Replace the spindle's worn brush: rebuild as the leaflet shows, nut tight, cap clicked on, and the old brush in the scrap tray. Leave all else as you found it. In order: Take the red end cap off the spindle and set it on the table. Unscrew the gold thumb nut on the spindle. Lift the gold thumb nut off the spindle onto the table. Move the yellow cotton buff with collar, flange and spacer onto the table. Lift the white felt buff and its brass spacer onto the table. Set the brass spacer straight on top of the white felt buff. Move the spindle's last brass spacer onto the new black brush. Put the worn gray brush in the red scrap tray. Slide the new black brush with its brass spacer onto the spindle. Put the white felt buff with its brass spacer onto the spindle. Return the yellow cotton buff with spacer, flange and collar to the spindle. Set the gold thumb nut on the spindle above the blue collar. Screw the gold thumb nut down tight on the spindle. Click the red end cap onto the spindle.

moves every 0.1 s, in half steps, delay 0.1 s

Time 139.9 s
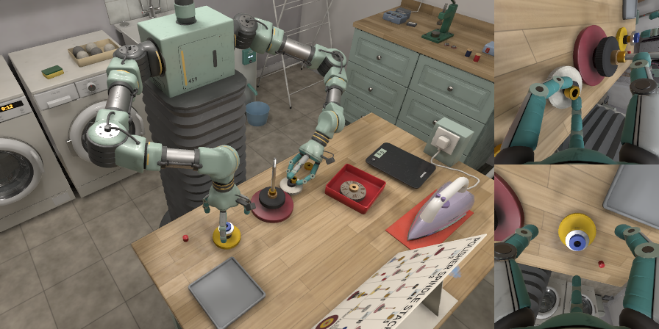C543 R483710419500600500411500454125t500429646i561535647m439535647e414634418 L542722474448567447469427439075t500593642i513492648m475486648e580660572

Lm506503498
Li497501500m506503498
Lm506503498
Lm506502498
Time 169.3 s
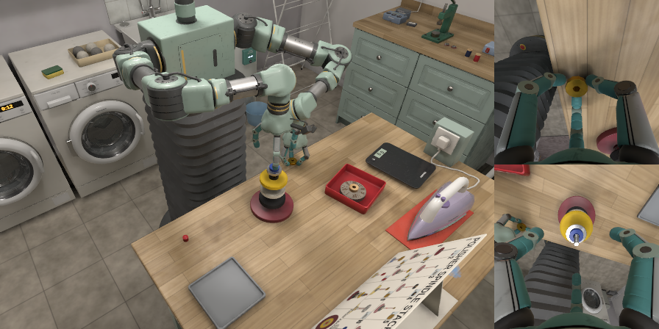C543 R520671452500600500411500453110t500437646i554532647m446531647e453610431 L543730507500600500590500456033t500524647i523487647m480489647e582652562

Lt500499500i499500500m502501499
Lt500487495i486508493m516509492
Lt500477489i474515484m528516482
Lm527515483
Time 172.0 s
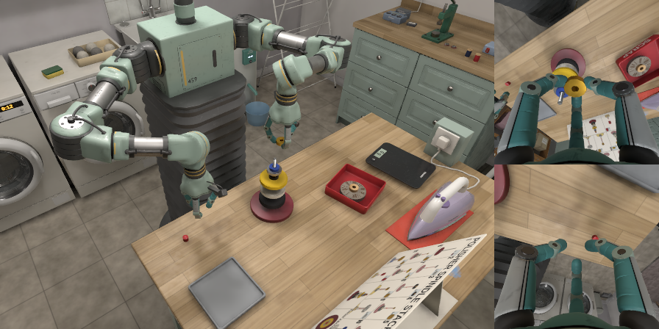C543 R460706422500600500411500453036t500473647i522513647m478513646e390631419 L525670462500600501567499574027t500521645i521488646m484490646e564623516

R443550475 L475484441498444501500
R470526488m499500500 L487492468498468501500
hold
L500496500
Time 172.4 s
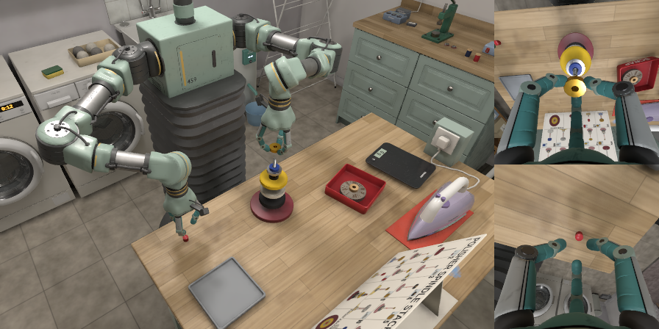C543 R451715417500600500411501453037t500473647i523513647m477513647e384634421 L521667452500600501541499591027t500520645i521488646m484490646e558623509

R500496504
hold
L499500503
L501510502
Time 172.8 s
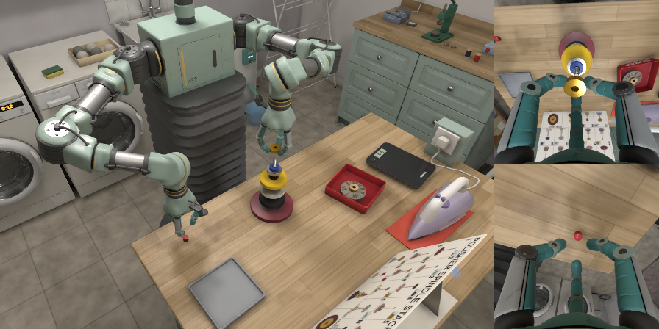C543 R451715417500600500411500454037t500473647i523513647m477513647e383634421 L521667451500600500541500591027t500520645i521488646m484490646e558623509

L501522504
L504530505
L502530506t501475486m535517473
L502520506
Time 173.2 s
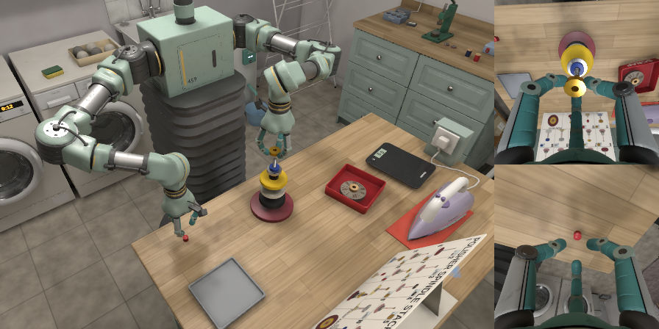C543 R450715417500600500411500454037t500473647i523513647m477513647e383634421 L521671451500600500541500591027t500520645i521488646m484490646e559626510

hold
hold
hold
hold
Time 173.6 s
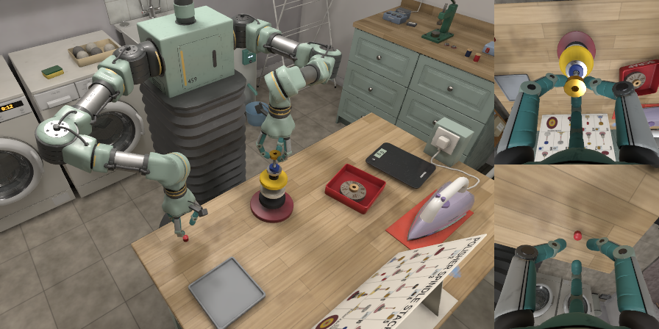C543 R450715417500600500411500453037t500473647i523513647m477513647e383634421 L521673452500600500541500591027t500521645i521488646m484490646e559627510

hold
L502496506
hold
L502496506
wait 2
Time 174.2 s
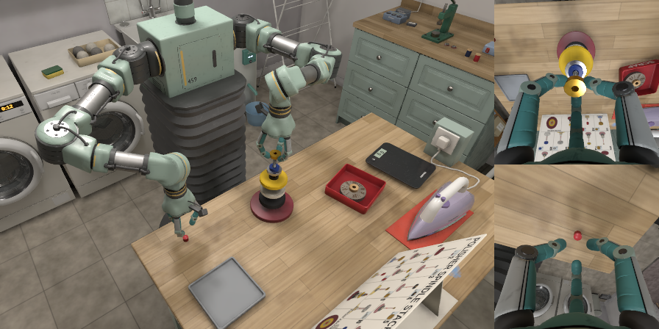C543 R450715417500600500411500453037t500473647i523513647m477513647e383634421 L521673452500600500541500591027t500521645i521488646m484490646e559627510

L500500504
L501502504
L501508504
L501512504
L500510504
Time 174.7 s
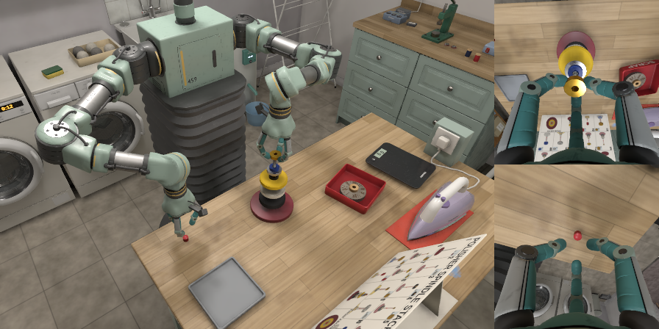C543 R450715417500600500411500453037t500473647i523513647m477513647e383634421 L521675452500600500541500591027t500521645i521488646m484490646e559628510

Lt501475486i465518475m535516473
hold
hold
L499512503
L499526503t501476487
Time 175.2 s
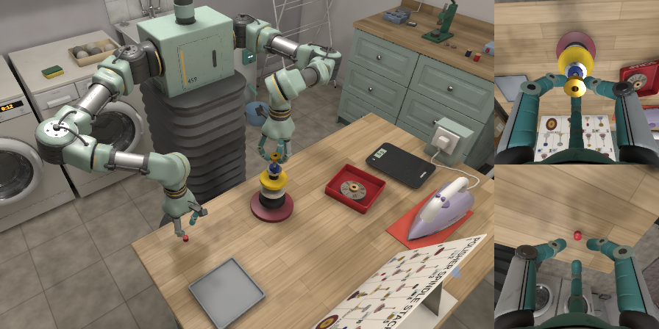C543 R450715417500600500411500453037t500473647i523513647m477513647e383634421 L521675452500600500541500591027t500520645i521488646m484490646e559629510

L499534503
L501530504
L501518504
hold
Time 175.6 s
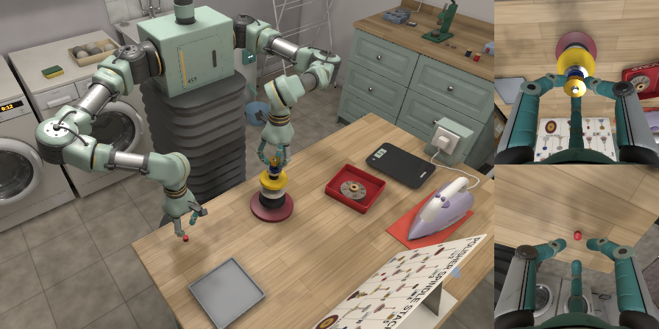C543 R450715417500600500411500453037t500473647i523513647m477513647e383634421 L521681452500600500541500591027t500520645i521488646m484490646e559633510

hold
hold
L499498503500546500500
L498498501500594500500
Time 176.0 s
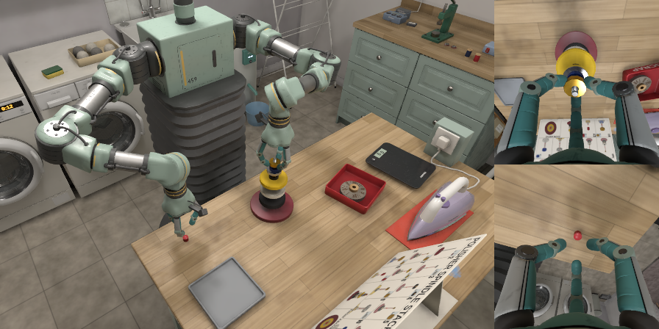C543 R450715417500600500411500454037t500473647i523513647m477513647e383634421 L521681452500600500545500589027t500520645i521488646m484490646e559633510

L496498501500634500500
L496498501500646500500
L494498502499648498500
L495498504499648498500
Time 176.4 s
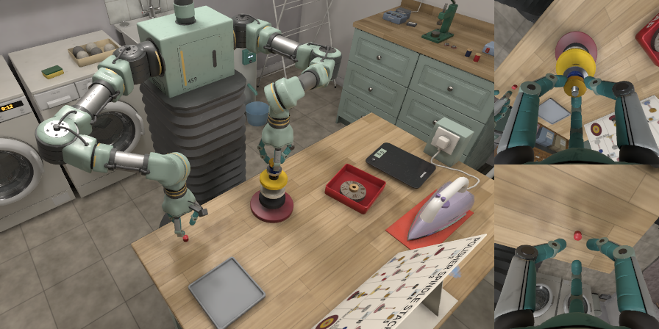C543 R451715417500600500411500453037t500473647i523513647m477513647e383634421 L521682451500600501595500530027t500521645i521488646m484490646e559627510

L494498507500648500500
L494498507500648500500
L495498509500648500500t501476487i464519474m535515474
L495498509500648500500e498482501
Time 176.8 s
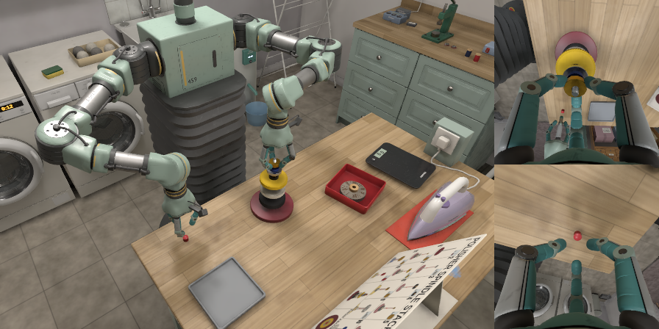C543 R451715417500600500411500454037t500473647i523513647m477513647e383634421 L520682451500600500585500447027t500521645i521488646m484490646e559621510

L497498510500648500500e498482501
L498498512500648500500t501476487i465518475
L498498512500648500500
L500498511500648500500
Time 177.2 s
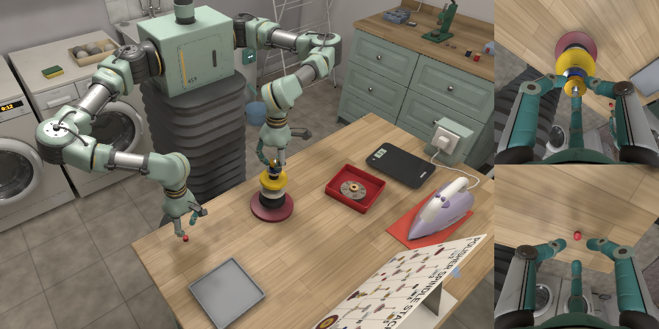C543 R450715417500600500411500454037t500473647i523513647m477513647e383634421 L520682452501600500515500401027t500521645i521488646m484490646e559617511

L501498513500648500500
L503498512500648500500
L504498511500648500500
L504498509500648500500
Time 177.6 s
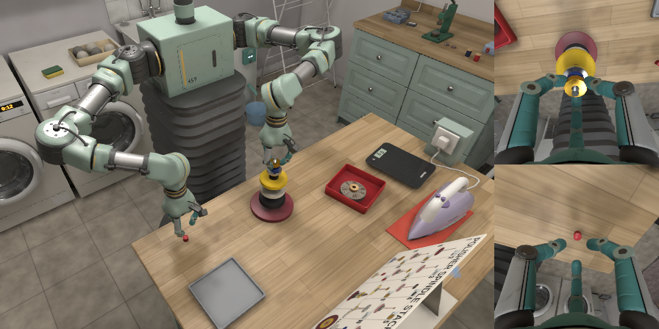C543 R450715417500600500411500454037t500473647i523513647m477513647e383634421 L520682452500600499435500424027t500521645i521488646m484490646e559612511

L506498509500648500500
L506498509500648500500
L507498506500648500500t501476487
L507498506500648500500t501476487
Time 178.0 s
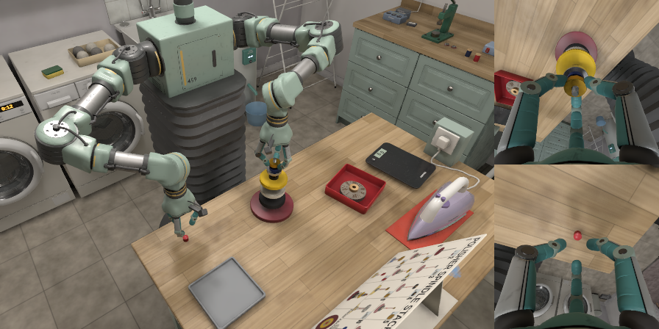C543 R450715417500600500411500454037t500473647i523513647m477513647e383634421 L520682453500600499400500500027t500521645i521488646m484490646e558609512

L506498504500648500500t501476488
L506498504502646499500t501476488
L505498502502646499500t501476488m534515475
L504498500500640500500t501477488
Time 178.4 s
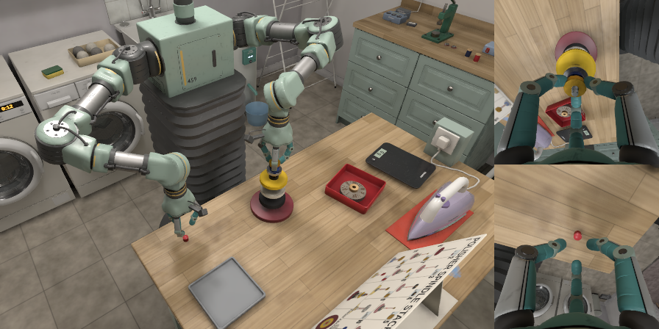C543 R450715417500600500411500453037t500473647i523513647m477513647e383634421 L521682453500600500435500576027t500520645i521488646m484490646e557606512

L504498500500600500500t501477488
L503498503500554500500t501477488
Lt501477488
Lt501477488
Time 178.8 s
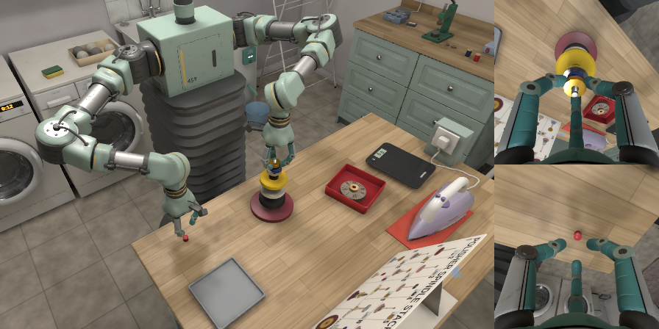C543 R450715417500600500411500453037t500473647i523513647m477513647e383634421 L521682452500600500474500596027t500520645i521488646m484490646e556605512

Lt501477488
Lt501482491i471514483m527513483
Lt500494498i489505496m510504496
L501500504500498500500t500501500i501500500m499500500
Lt500502500i501499500m498499500
L501500504500490500500t500503500i502499500m498499500
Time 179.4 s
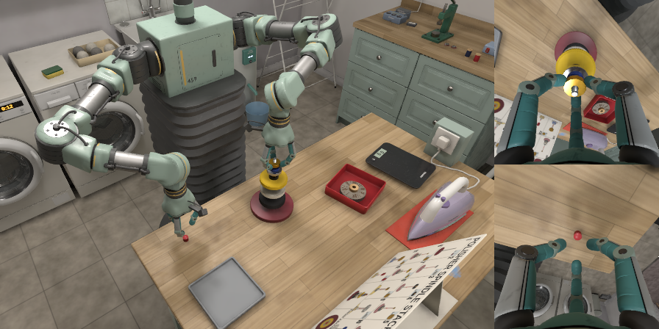C543 R450715417500600500411500453037t500473647i523513647m477513647e383634421 L521682452500600500473500596031t500523646i524487646m482489646e556605512

L500500504500454500500t500504500i502498500m497498500e501512497
L498498505500410500500t500509500i507496500m490495500
L495498504500376500500i507496500
L494496502500362500500i504498500
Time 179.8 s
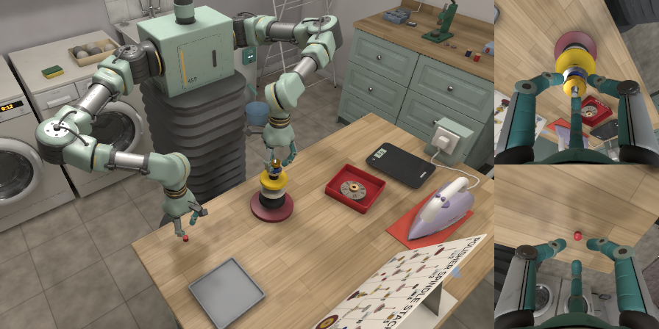C543 R451715417500600500411500453037t500473647i523513647m477513647e383634421 L521682453499600500437499578046t500531646i529483646m475485646e557607512

L494496502500358500500i499500500
L496496501500356500500i498501500
L499498503500356500500e506526498
L501498502500358500500
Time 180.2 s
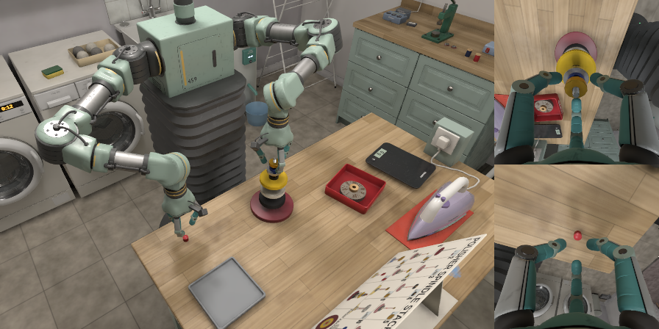C543 R450715417500600500411500453037t500473647i523513647m477513647e383634421 L520682452499600500400499506049t500532646i529483646m472484646e557609511

L501498504499358498500
L500498504499358498500
L500498504500356500500
L500498504500356500500t500501500
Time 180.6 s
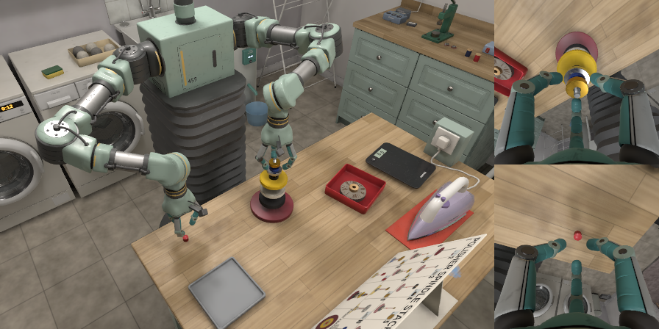C543 R450715417500600500411500454037t500473647i523513647m477513647e383634421 L521682452500600500428500431049t500532646i529483646m472484646e558612511

L499498503500356500500
L500498504500358500500
L499496503500358500500
L501498504500358500500
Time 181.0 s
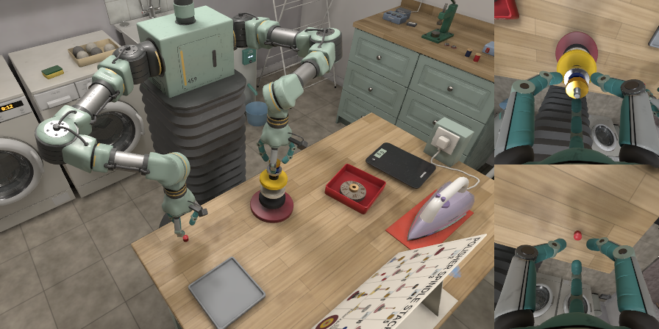C543 R450715417500600500411500453037t500473647i523513647m477513647e383634421 L520682452500600500503500400050t500533646i529483646m472484646e559616511

L501498504500356500500e500530494
L501498504500356500500
L500498504500356500500
L500498504500356500500
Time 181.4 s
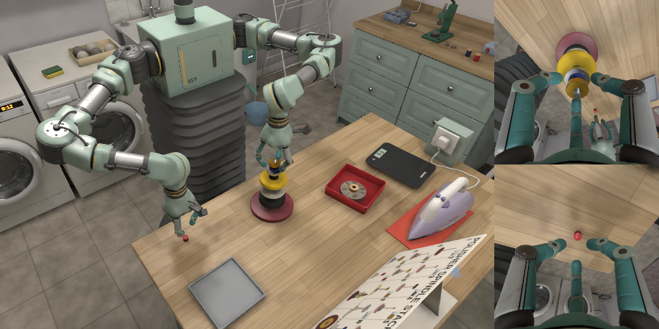C543 R450715417500600500411500453037t500473647i523513647m477513647e383634421 L521682452500600500576500435050t500533646i529483646m472484646e560620511

L500498504500356500500
L499496503500358500500e498538494
L501498502500358500500
L501498502500358500500
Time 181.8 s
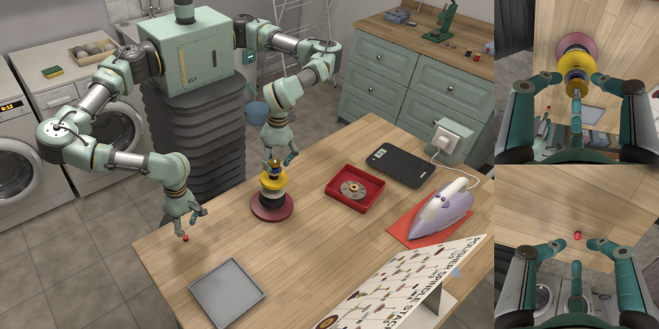C543 R450715417500600500411500454037t500473647i523513647m477513647e383634421 L520682452500600500599500513050t500533646i529483646m472484646e560626511

L501498504500356500500
L500498504500364500500
L500498504500404500500
L500498504500448500500
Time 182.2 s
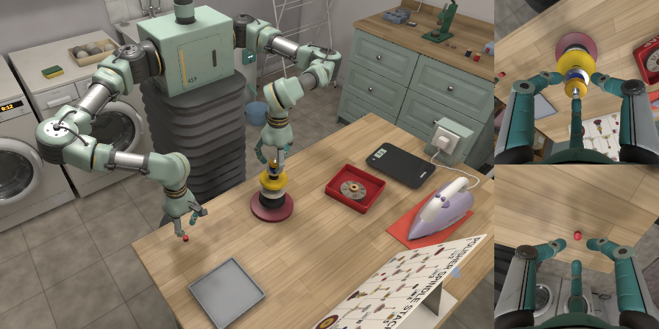C543 R450715417500600500411500454037t500473647i523513647m477513647e383634421 L521682452500600500562500579050t500533646i529483646m472484646e560631510

hold
hold
hold
L499498503500502500500t500497500i497502500m503502500
L499498503500504500500t500489500i490506500m509506500
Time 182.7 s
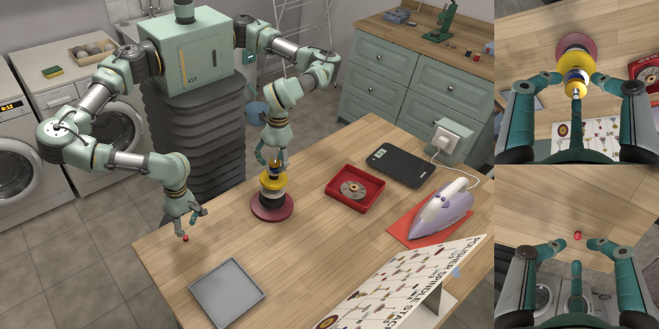C543 R450715417500600500411500453037t500473647i523513647m477513647e383634421 L521682452500600500556500583050t500533646i529483646m472484646e560632510

Li490506500m509506500
Lt500490500i491505500m509505500
Lt500496498i492504496m508504496
L500498504500508500500t500488494i483510490m519510490
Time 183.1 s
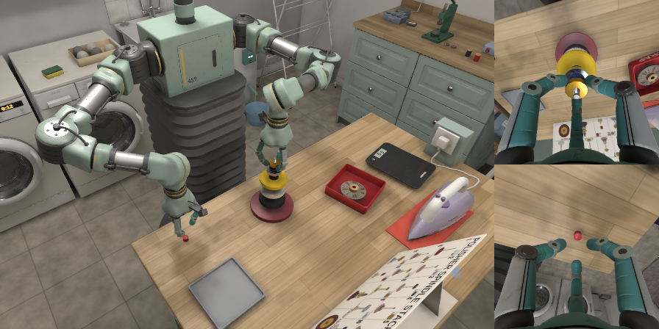C543 R450715417500600500411500453037t500473647i523513647m477513647e383634421 L520682452500600500557500582031t500523647i520488647m479488647e559631510

L500498504500546500500t500483491i477513485m524513485
L500496504500590500500
L500496504500624500500m524512486
L500496504500640500500i478513487
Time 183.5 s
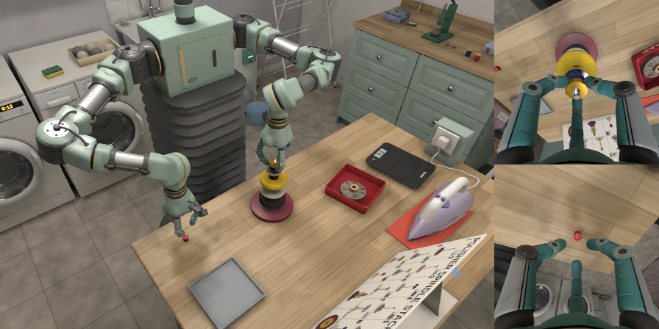C543 R451715417500600500411500453037t500473647i523513647m477513647e383634421 L521682452500600501579499561028t500522645i518489645m480490645e560628510

L500494504500644500500
L500494504500644500500t500481490i475515484m528513483
L500496504500644500500t500478488i473517481m531514480
L500496506500644500500t500476486i470519477m533516477
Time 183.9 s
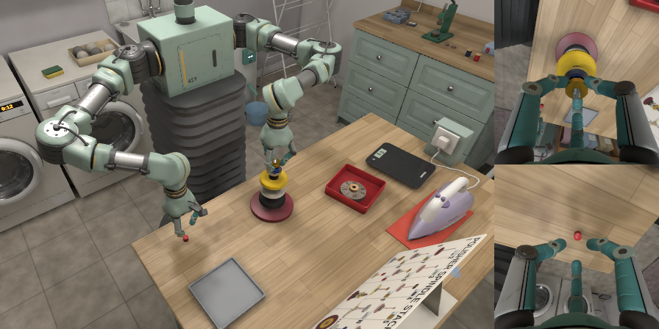C543 R450715417500600500411500453037t500473647i523513647m477513647e383634421 L521682452501600500599499483028t500522645i518489645m480490645e560622511

L500494506500646500500m533516477e499476503
L500494506500644500500
L500494506500644500500
L500494506500644500500
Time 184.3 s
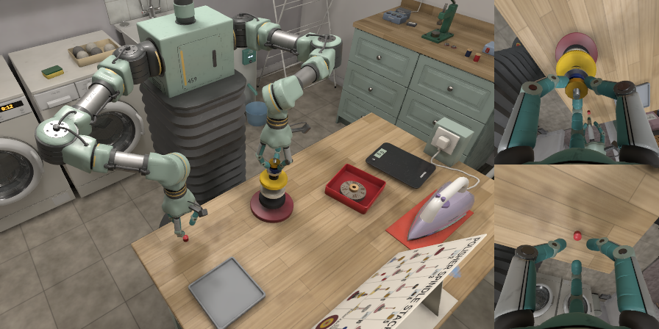C543 R450715417500600500411500454037t500473647i523513647m477513647e383634421 L521683452501600500553500415027t500521645i518489645m480490645e559618511

L500494506500646500500
L500494506500646500500
L500494506500644500500
L500494506500644500500
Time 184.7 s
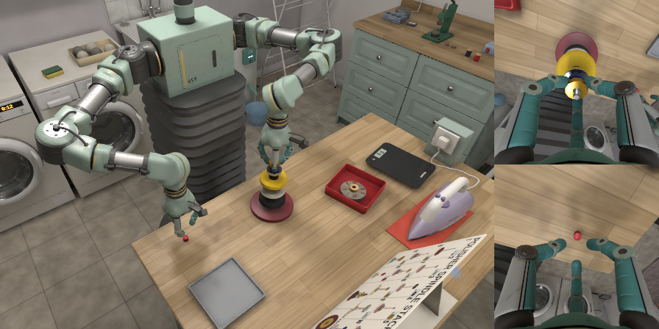C543 R450715417500600500411500454037t500473647i523513647m477513647e383634421 L520683452500600500472500404027t500522645i519490645m480491645e559614511

L502494506500644500500m533514478
L502494506500646500500
L502494506500646500500
L501494504500644500500
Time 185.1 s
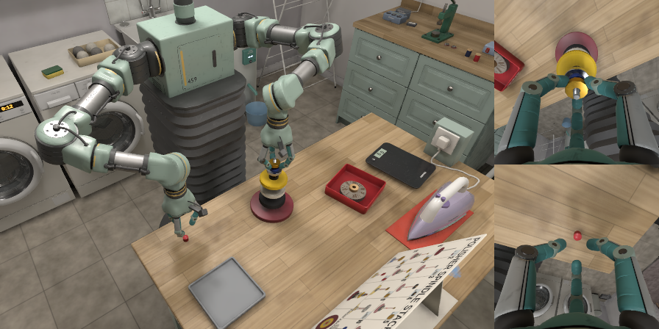C543 R450715417500600500411500454037t500473647i523513647m477513647e383634421 L520683452500600500410500457027t500522645i519490645m481490645e558610511

L501494504500644500500
L501494504500644500500
L501494504500646500500
L500494504500644500500
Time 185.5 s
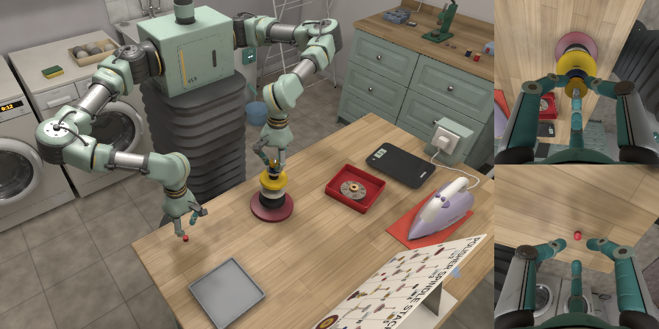C543 R451715417500600500411500453037t500473647i523513647m477513647e383634421 L521683452500600500408500539027t500522645i520490645m481489645e557607511

L500494504500644500500e494496496
L500494504500636500500
L500494504500598500500
L500494504500554500500
